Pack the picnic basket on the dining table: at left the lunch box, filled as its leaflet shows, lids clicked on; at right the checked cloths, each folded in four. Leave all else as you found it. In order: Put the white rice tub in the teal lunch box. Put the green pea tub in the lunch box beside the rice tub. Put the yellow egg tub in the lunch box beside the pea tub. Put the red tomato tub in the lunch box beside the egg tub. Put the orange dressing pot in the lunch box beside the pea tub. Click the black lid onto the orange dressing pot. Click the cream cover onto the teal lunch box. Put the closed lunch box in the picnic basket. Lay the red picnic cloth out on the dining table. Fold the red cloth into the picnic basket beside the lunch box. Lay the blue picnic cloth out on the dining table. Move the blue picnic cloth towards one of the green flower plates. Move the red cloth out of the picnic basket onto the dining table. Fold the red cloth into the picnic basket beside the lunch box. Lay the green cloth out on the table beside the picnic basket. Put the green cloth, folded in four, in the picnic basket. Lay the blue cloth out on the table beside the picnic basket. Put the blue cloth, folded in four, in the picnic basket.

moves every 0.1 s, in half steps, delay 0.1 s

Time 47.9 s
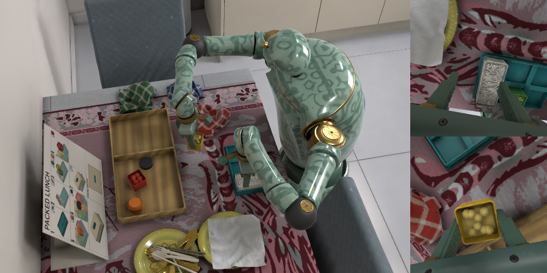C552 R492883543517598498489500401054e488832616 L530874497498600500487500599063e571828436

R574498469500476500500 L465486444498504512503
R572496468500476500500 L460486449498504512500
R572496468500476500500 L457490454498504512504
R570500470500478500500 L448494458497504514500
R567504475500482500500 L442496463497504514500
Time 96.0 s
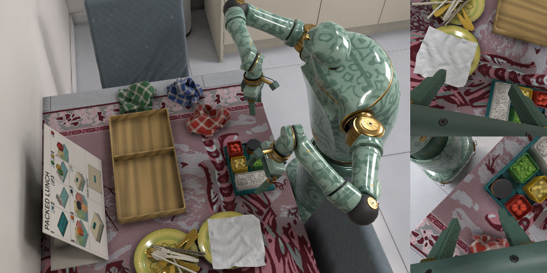C552 R545863572510599492471496404061e528808649 L537851483451586491480499598100e614831442

R501462545504466509500
R501460545504468509500
R500460547504468509500
R501462545503468507500
R500466539503472507500
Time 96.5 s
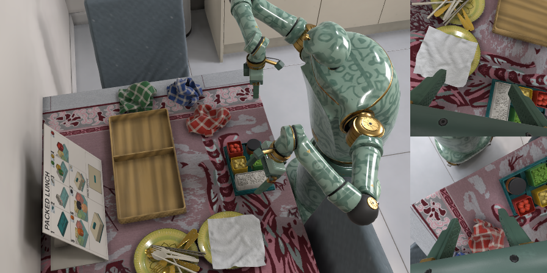C552 R545852586503600498505498400061e534802659 L537851483451586491480499598100e614831442

R500472531503476507500
R501478525503482505500
R500484518503488503500
hold
R502498502
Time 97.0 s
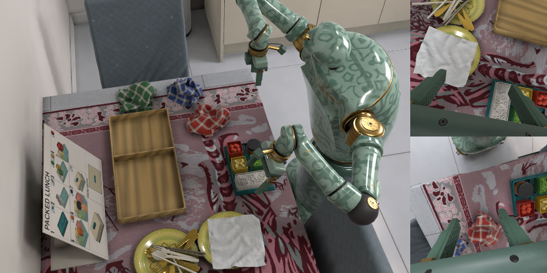C552 R545846592500600500519500402061e537799663 L537851483451586491480499598100e614831442

R502498500500500500500
hold
hold
R502492500e502494500 L502492500e502494500
R502482500e504486501 L502482500e505482503
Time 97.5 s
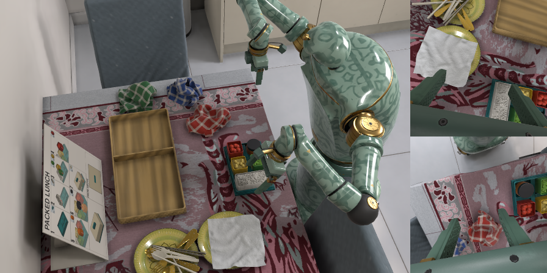C552 R545846592500600500520500402061e538798663 L537851483451587491480499598100e614830442

R504470501500500502500e506478501 L504468501e507470506
R504460501e510470500 L505458503500500502500e509460506
R504452501e512466501 L503452503e507458508
R502452500e512462501 L502450500e505456507
R502452500e514458501 L502450500e507454508
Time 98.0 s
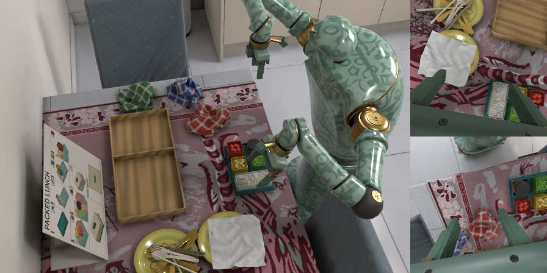C552 R545836592499600500520500402061e540790663 L537840483450586491480499598100e616820444

R502456502e514460503 L502454500e509456508
R500454500e514458503 L502454500e509454508
R500456500e516456501 L500456500e509454508
R502458500e514458501 L500458500e507458508
R502460500e512460502 L502458500e507458508
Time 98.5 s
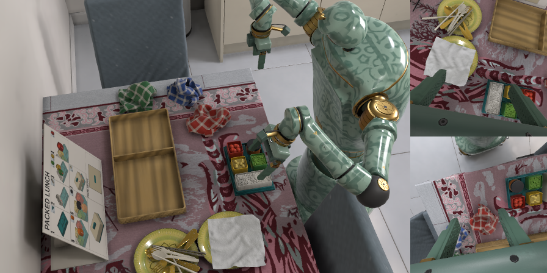C552 R545824592499600500519500402061e544779664 L537828483450586491481499598100e618808446

R500458500e514458501 L502456500e509454508
R500458500e514460501 L502460500e507458508
R500464500e510466500 L500466500e505464505
R500468500e510466502 L500468500e505466505
R500464500e510464502 L500462500e505464507
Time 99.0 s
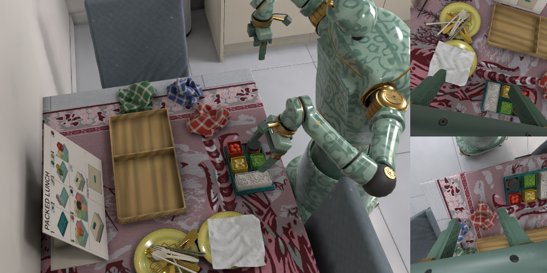C552 R545814592499600500520500402061e547768664 L537818483450586491480499598100e619797448

R502460500e510460500 L500460500e505460507
R502456500e512456501 L500456500e505456507
R500458500e512456501 L500458500e505456507
R498458500e510458500 L500458500e505456507
R500460500e510460500 L500460500e505456507
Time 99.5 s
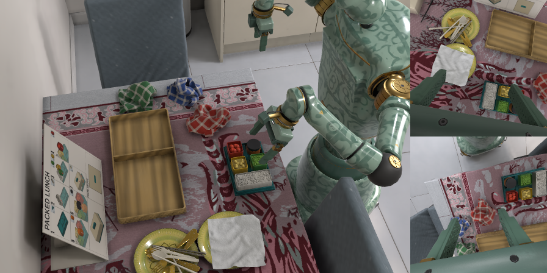C552 R545803592499600500520500402061e550757663 L537807483450586491480499598100e621786450

R500464500e508462500 L500466500500500500500e503462505
R500474500e506468501 L500476500e503468505
R498486500e502482500 L500486500e503480503
R500496500500500498500e500496502 L500496500
R500500500 L500500500500500498500
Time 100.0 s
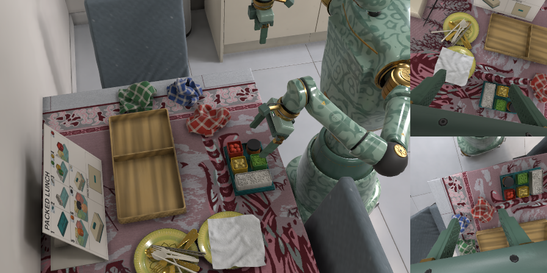C552 R545796592499600500520500402061e551751663 L537801483450586491481499598100e622779451

hold
hold
hold
B499501499
B497506495
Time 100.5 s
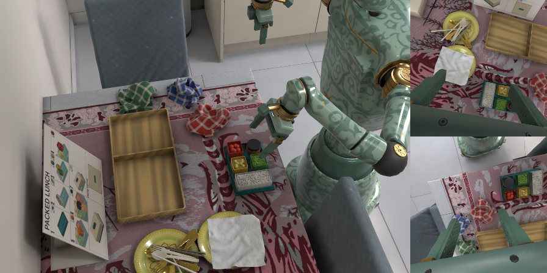C552 R545796592500600500520500402061e552751663 L537801483451587491481499598100e621779451

B493514490
B489522485
B486529480
B484534476
B482538473
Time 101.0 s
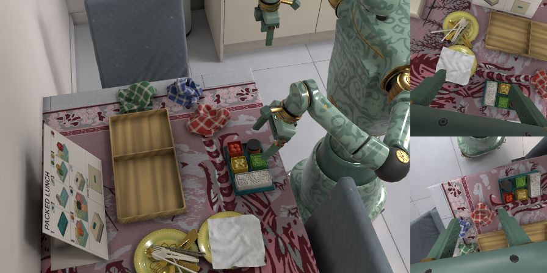C552 R553796588500600500514500401061e566751658 L539801480451587493486499599100e622779442

B481540472
B481542471
B481541472
B482538474
B484533477
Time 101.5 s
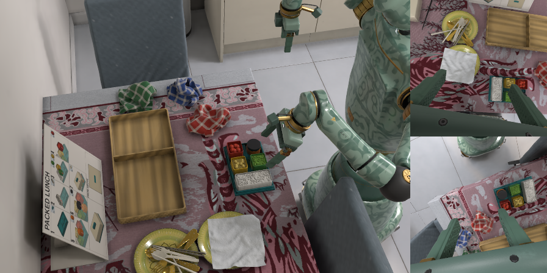C552 R569796579500600500504500400061e589751648 L544801473450587499496499600100e622779427

B487528480
B490521486
B494513491
B497505496
B498504496
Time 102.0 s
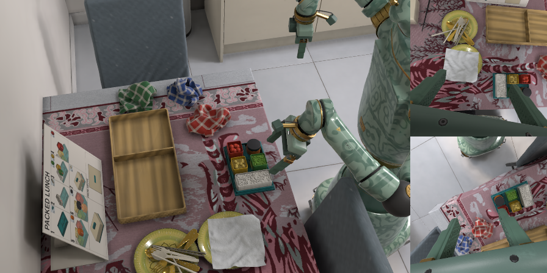C552 R577796574500600500498500400061e599751643 L546801469450587502502499600100e622779420

B496507491
B494512485
B491517479
B489522472
B487526467
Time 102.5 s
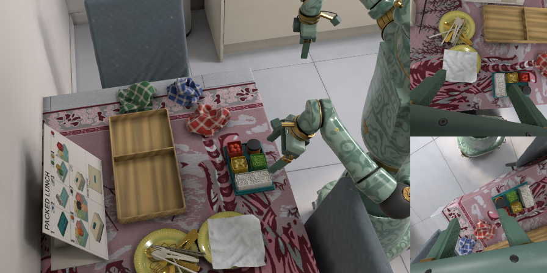C552 R582796574500600500493500400061e609751640 L545801471450587504507499600100e618779417

B485530462
B483534457
B482538454
B480540451
L500500500 B479543447
